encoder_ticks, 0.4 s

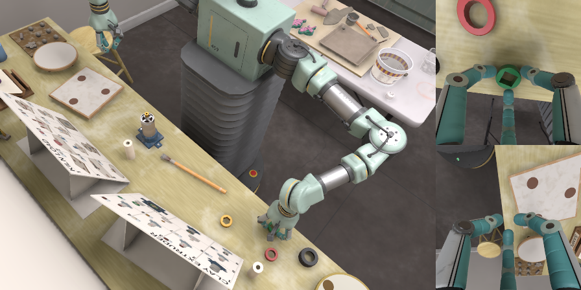R joints 133 75 -122 130 -112 111 -129, 334 -361 194, 0 0 -100, 82 -57 0, 20, tips 0 -18 146, 16 9 147, -16 9 147. L joints 88 84 -106 108 -122 87 -52, 360 497 20, 0 1 -100, 64 -77 -1, 42, tips 0 29 147, 25 -14 147, -25 -14 147. Torso joints 367. Base. Camera 807 523 989, -46 -32 -83, -68 73 10
3560,2905,660,3532,772,3308,578,20,0,-18,146,16,9,147,-16,9,147,3053,3009,840,3275,665,3039,1461,42,0,29,147,25,-14,147,-25,-14,147,367,0,0,2048

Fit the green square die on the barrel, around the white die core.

3560,2905,660,3532,772,3308,578,20,0,-18,146,16,8,147,-15,9,147,3048,3008,839,3274,665,3030,1464,22,0,23,145,17,-10,144,-18,-10,144,367,0,0,2048
